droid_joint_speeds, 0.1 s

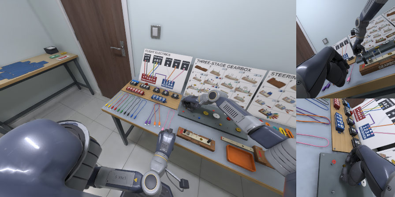R joints 17 75 -86 50 97 -49 -34, 640 -18 18, 2 3 -100, 52 86 3, 8, tips 17 30 106, 18 64 108, 6 43 74, -10 41 66, -21 39 60. L joints -74 -18 3 117 -83 -73 86, 373 18 70, 76 -7 -65, -65 -10 -75, 0, tips 21 -44 80, 18 -48 125, 6 -43 74, -10 -40 66, -22 -38 60. Torso joints 509. Base. Camera 107 35 573, 64 31 -70, 43 -90 0

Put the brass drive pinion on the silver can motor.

[-0.01, -0.02, 0.00, -0.02, 0.00, 0.01, -0.02, 0.91, 0.000, 0.000, 0.000, 0.000, 0.000, 0.000, 0.000, 0.000, 0.000, 0.000, 0.000, 0.000, 0.000, 0.000, 0.000, 0.00, 0.00, 0.00, 0.00, 0.00, 0.00, 0.00, 1.00, 0.000, 0.000, 0.000, 0.000, 0.000, 0.000, 0.000, 0.000, 0.000, 0.000, 0.000, 0.000, 0.000, 0.000, 0.000, 0.000, 0.000, 0.000, 0.00]
